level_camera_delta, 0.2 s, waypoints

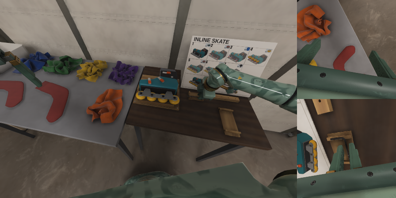R 305 482 389, 6 97 25, -16 26 -95, 13. L -366 208 183, 0 100 0, -81 0 -59, 110. Base. Camera 1316, 0 80 61, 100 0 0

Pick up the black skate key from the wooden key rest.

R500510502500501500500 L500500500 B500500500
